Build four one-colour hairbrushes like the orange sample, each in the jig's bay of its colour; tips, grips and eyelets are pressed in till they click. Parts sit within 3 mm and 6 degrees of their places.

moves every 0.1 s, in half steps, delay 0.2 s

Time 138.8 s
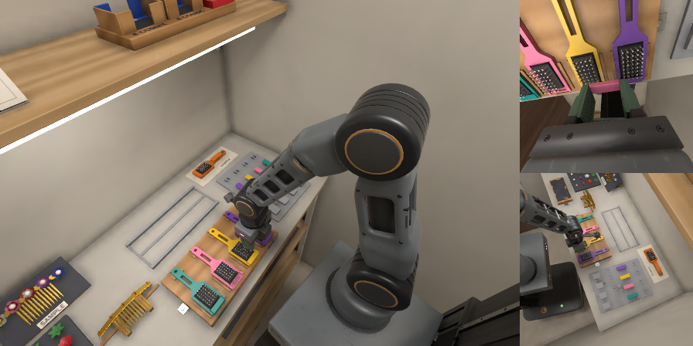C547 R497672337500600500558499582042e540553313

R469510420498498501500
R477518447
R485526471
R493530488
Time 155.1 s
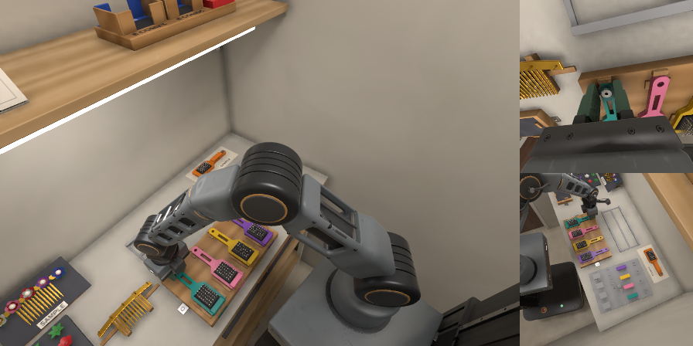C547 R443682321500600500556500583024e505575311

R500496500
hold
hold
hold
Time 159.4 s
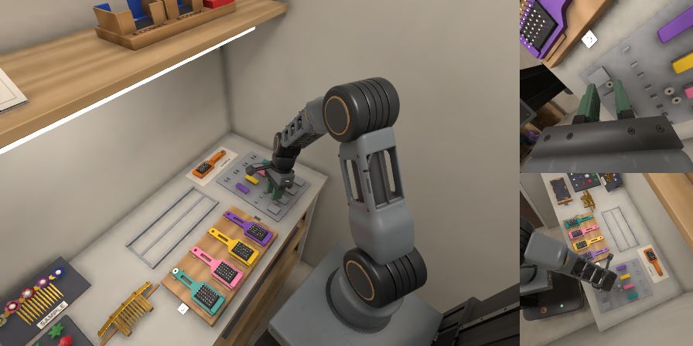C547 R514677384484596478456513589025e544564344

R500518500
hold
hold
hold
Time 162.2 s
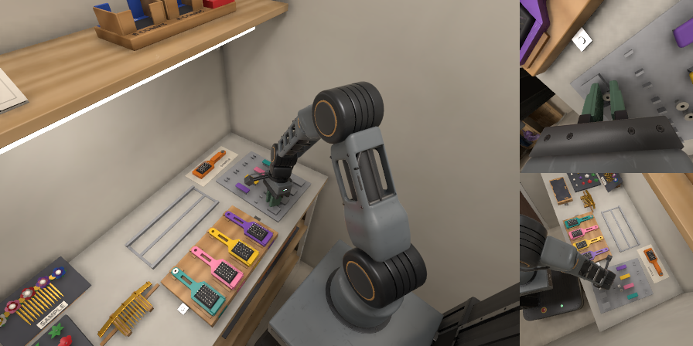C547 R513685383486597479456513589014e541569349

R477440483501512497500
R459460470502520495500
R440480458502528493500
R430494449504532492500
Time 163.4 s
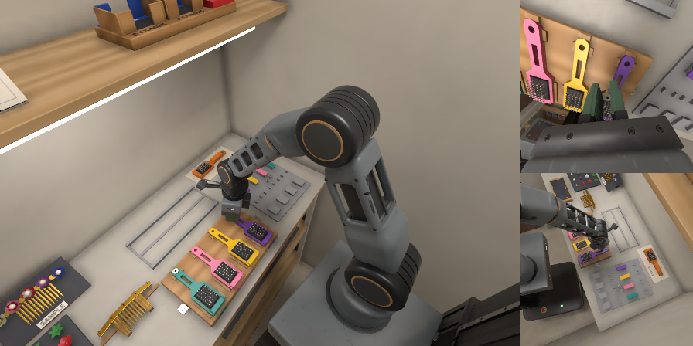C547 R480672358491599493513508599014e531560327

R428500447502536493500
R430500447502536495500
R436504451504534494500
R446508458502528495500
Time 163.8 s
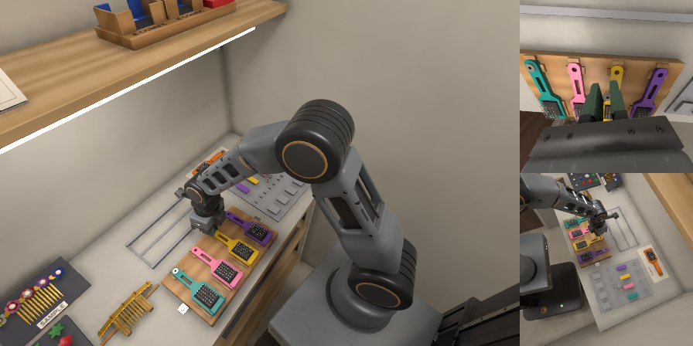C547 R464672346496600497539504592014e522563322

R462514471501520496500
R479518484499512498500
R492520495500504500500
R497520499
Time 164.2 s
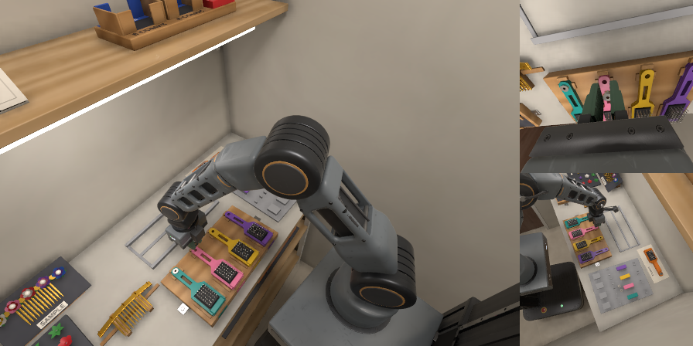C547 R454675338500600500556500583014e514568318

R500514500
R501506502
R501502502
hold
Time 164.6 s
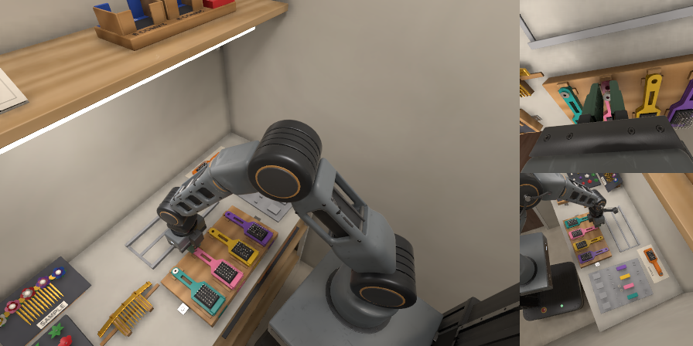C547 R453678338500600500556500583014e512570318

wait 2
R499504498
R499508498
R500508500
R500506500
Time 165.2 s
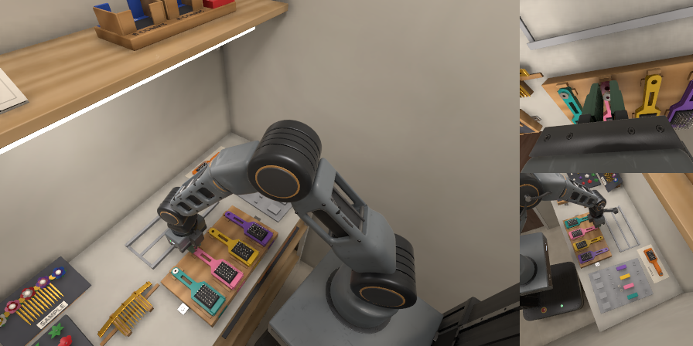C547 R453679338500600500556500583014e511570318

R499506503
R497506503
R499504503
R500504500
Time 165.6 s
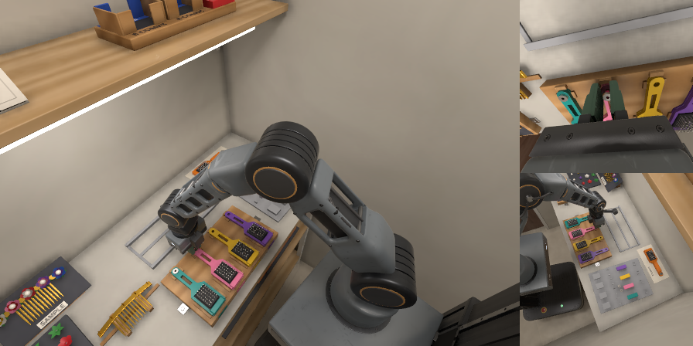C547 R453680338500600500556500583014e510571319

hold
hold
hold
R502504499
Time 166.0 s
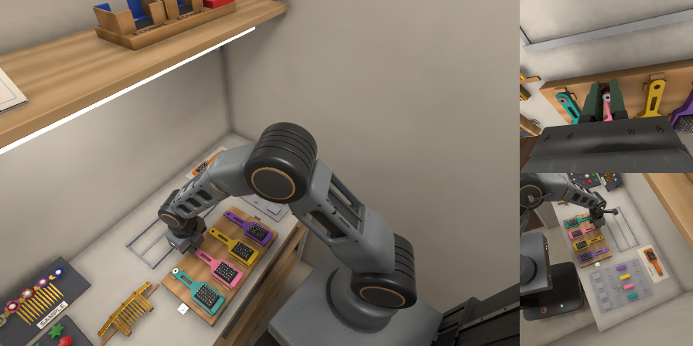C547 R453681338500600500556500583014e510572319

R500510500500500500510
R500508500
hold
hold
hold
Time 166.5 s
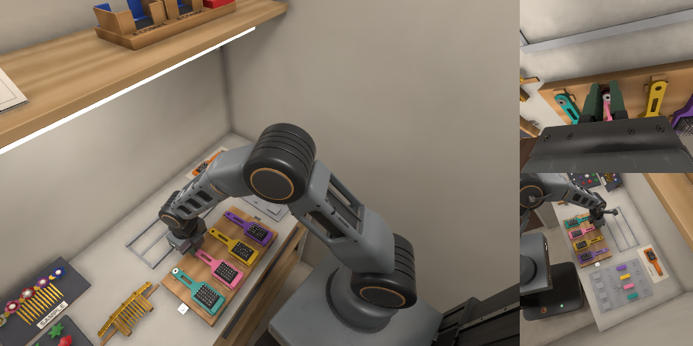C547 R453682338500600500556500583014e509572319

hold
R502498499
R507492495
R512486491
R510488492
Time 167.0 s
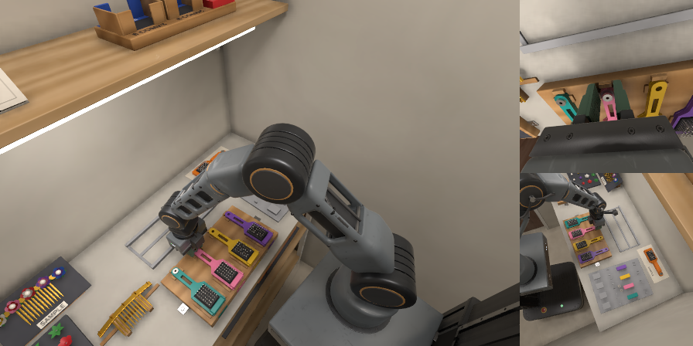C547 R453682338500600500556500583024e510572319

hold
hold
R500500500500500500483
hold
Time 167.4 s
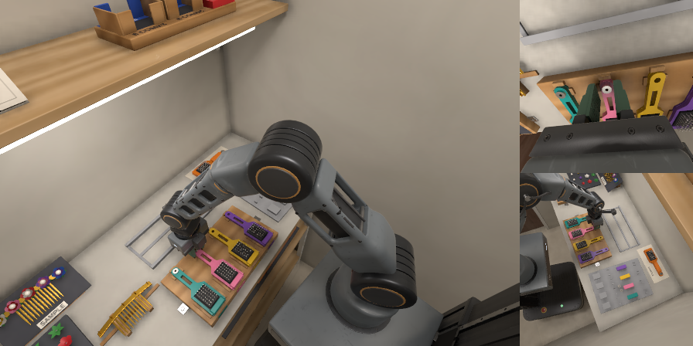C547 R455680337500600500556500583024e511570318

hold
hold
hold
hold
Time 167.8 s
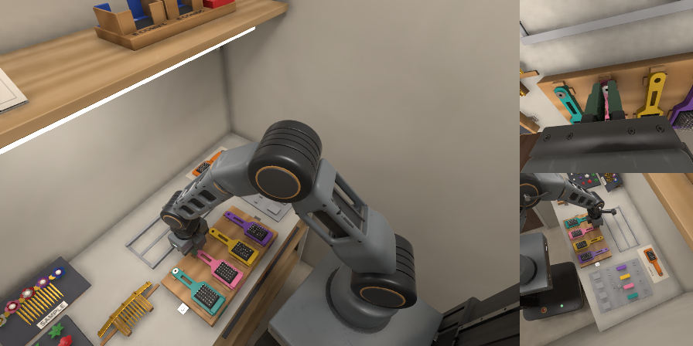C547 R455680337500600500556500583005e511570318

R501502502
R501506502
R500510500
R500516500
R500520500
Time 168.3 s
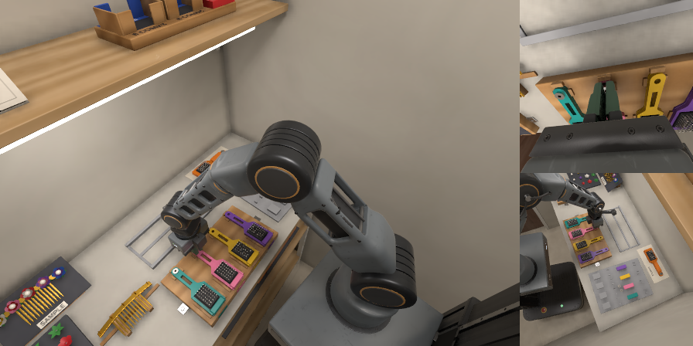C547 R455681337500600500556500583004e511570318

R500526500
R500530500
hold
hold
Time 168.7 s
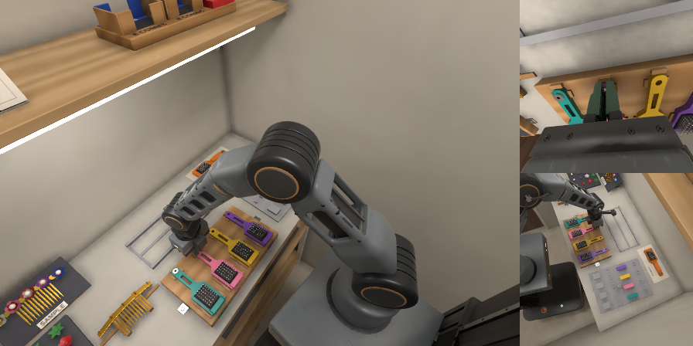C547 R455682337499600500556500583004e510571318

R500518500
R500504500
R501478502500502500500
R504454505500504500520
R516456522500510500500
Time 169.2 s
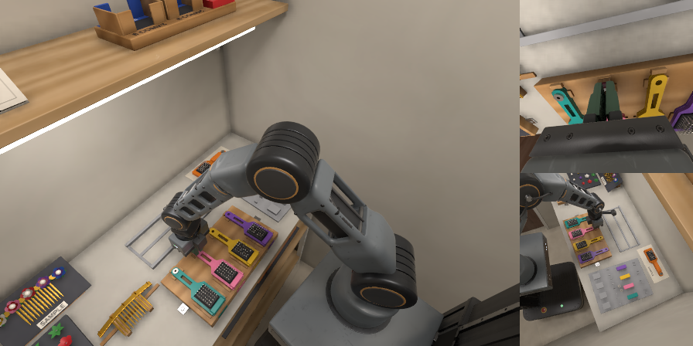C547 R455682337500600500556500583004e511571318

R531478540500516500500
R548494561500524500500
R560498578500532500500
R565500587500536500500
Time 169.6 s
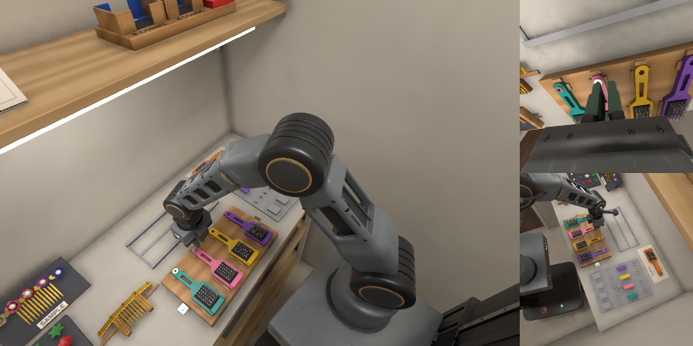C547 R458674342500600500562500578013e516567319

R568500588500538500500
R567500586500536500500
R567500586502536499500
R567500586501536497500
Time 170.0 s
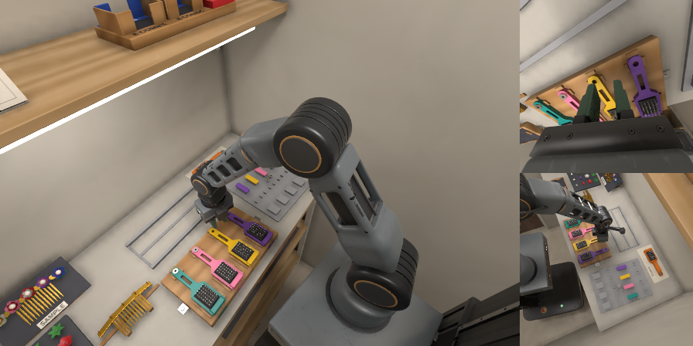C547 R472674359500600500580501560024e523565327

R568500588500536500500
R568500588500536500500
R568500588502538499500
R567502586501536497500
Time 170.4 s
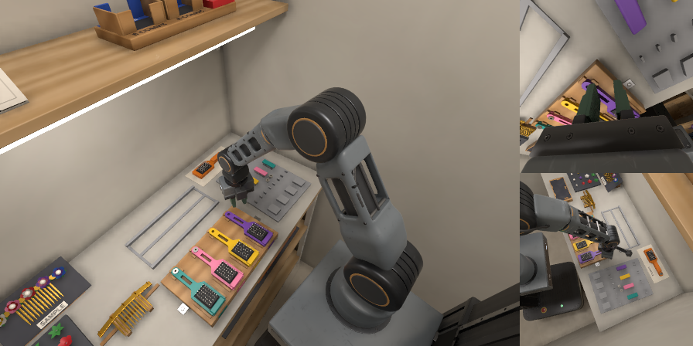C547 R486674378500600500593501536024e529565335

R565500587500536500500
R561500582500534500500
R556502571502530499500
R539512550502520499500
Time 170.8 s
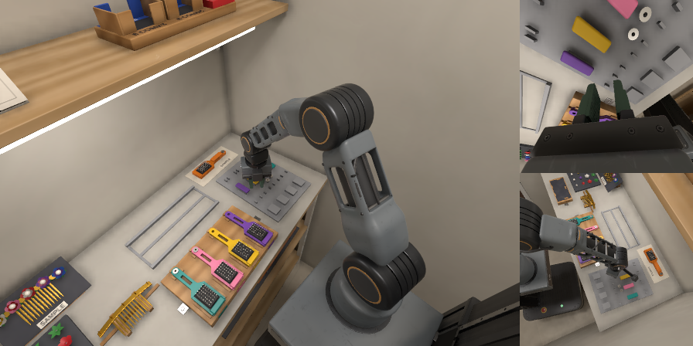C547 R501674397500600499600500509024e535568344

R522522530502512499500
R509534514500506500500
R501540504
R500532500
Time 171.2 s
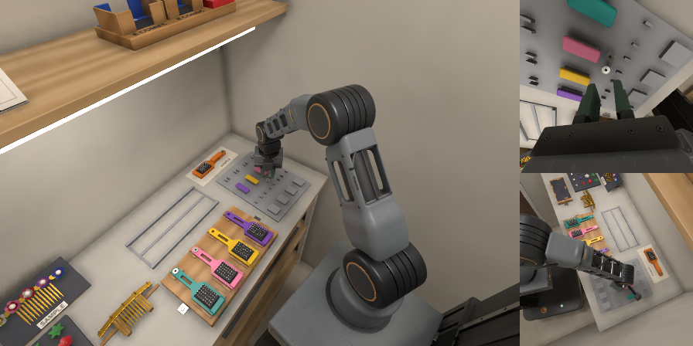C547 R510677408500600500600500493024e538571350

R499518498
R500508500
hold
hold
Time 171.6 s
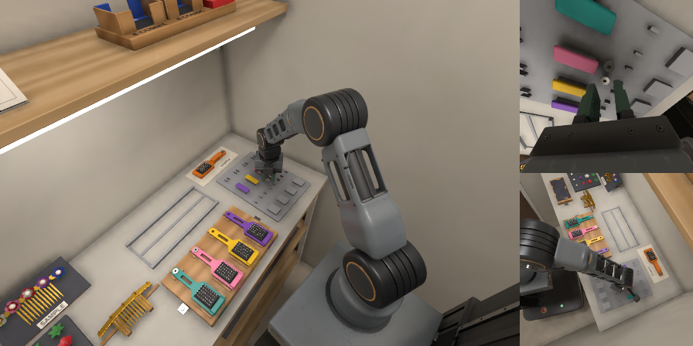C547 R510683409500600500600500492024e537575353

hold
R499502498
R499504498
R500508500
R498514501
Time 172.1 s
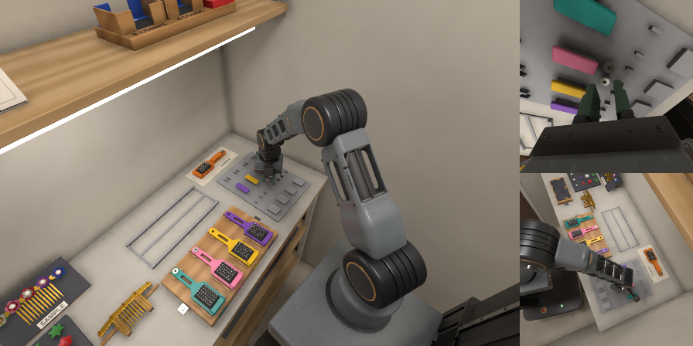C547 R510684409500600500600500492024e537575354

R498516501
R500516500
R500510500
hold
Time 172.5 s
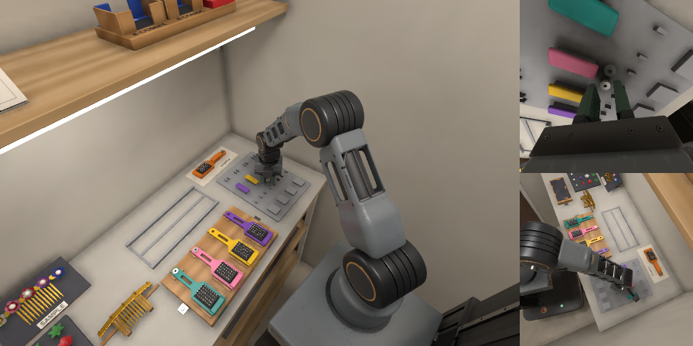C547 R510687409500600500600500492024e536576355

R500502500
R500502500500500500475
hold
hold
hold
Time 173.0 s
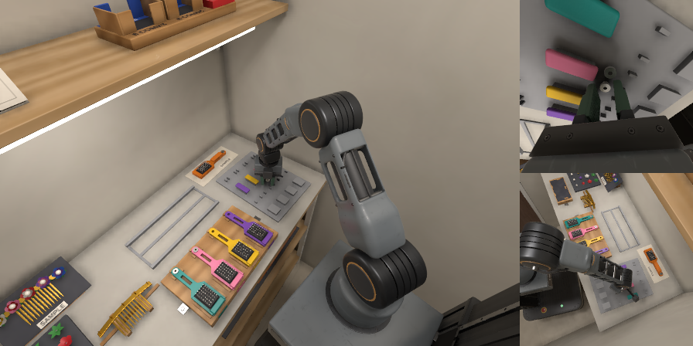C547 R510688409500600500600500492024e536577355

hold
hold
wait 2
R500492500
R500478500
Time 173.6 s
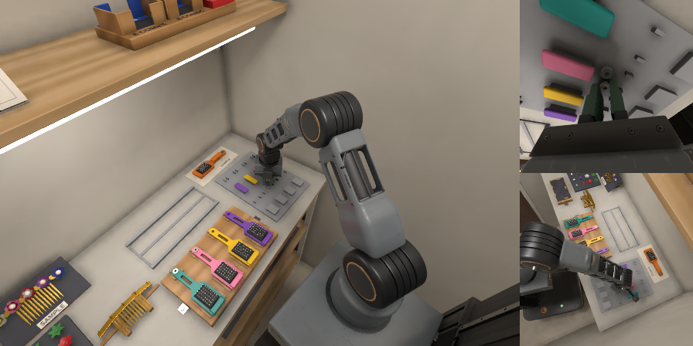C547 R510688409500600500600500492014e536577355

R499452498
R495434493500496500500
R484438480499488498500
R472456463499482498500
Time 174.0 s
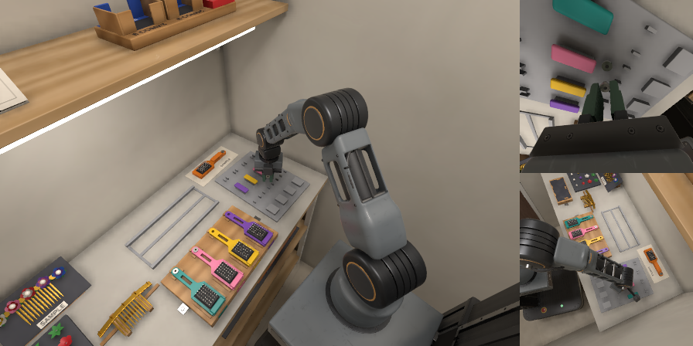C547 R510680409499600500600501492014e537574353

R460476448500474500500
R454492436500466500500
R450500431500464500500
R447500430500462500500
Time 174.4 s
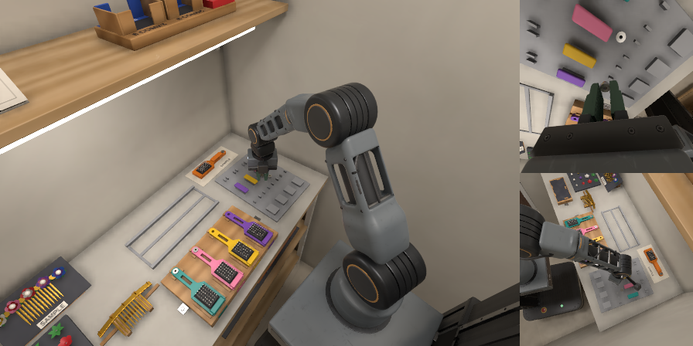C547 R503672400500600500600500508014e537568345

R447500430500462500500
R449500429498464501500
R450500431498464501500
R450500431500464500500
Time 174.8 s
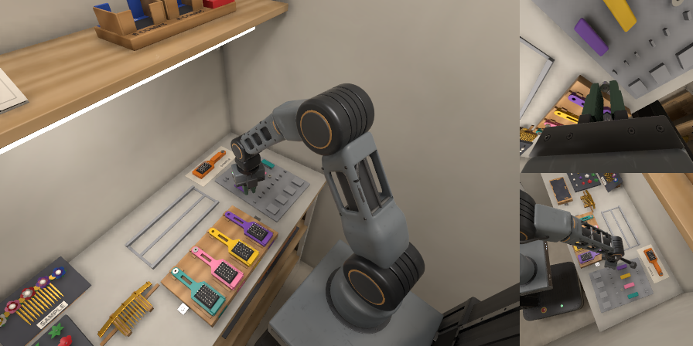C547 R492672384500600501593499536014e532565338

R448500432500464500500
R448502432498464501500
R450500431498464501500
R450500431500464500500
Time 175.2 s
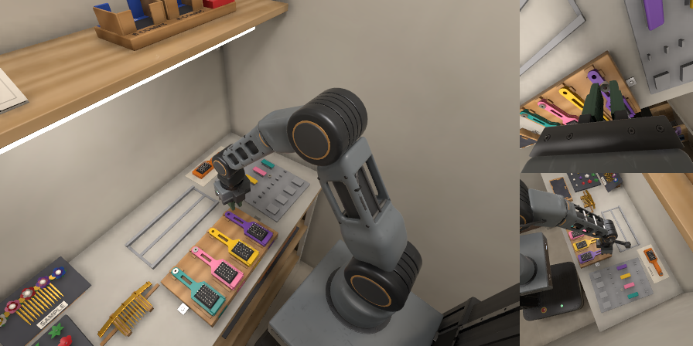C547 R481672370500600500580499560014e528563331

R454502436500466500500
R460508448500472500500
R473514465498480501500
R486520479498490501500
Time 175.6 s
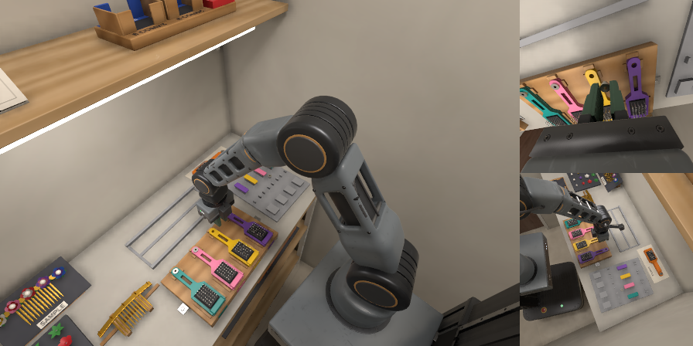C547 R470673355501600500562499578014e523564325

R495520493
R499520498
R500514500
R500506500
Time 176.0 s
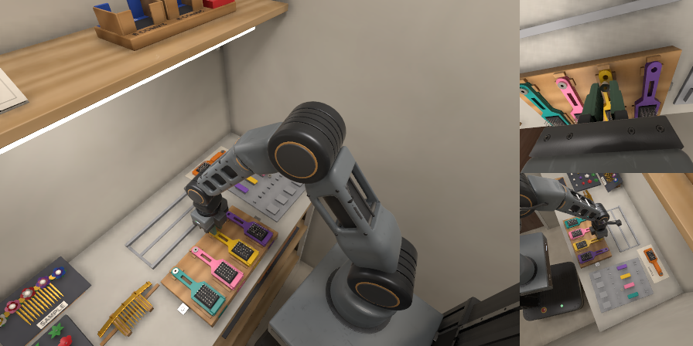C547 R468677352500600500557500582014e520566324

R500502500
hold
hold
hold
hold
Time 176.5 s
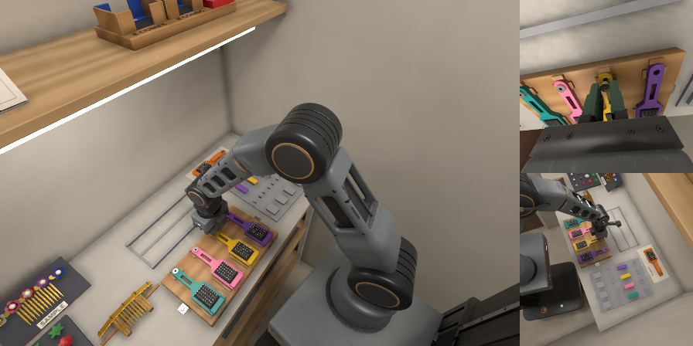C547 R467678352500600500557500582014e519566324

hold
R502504499
R502508499
R502508499
R500508500
R498506501
R497506503
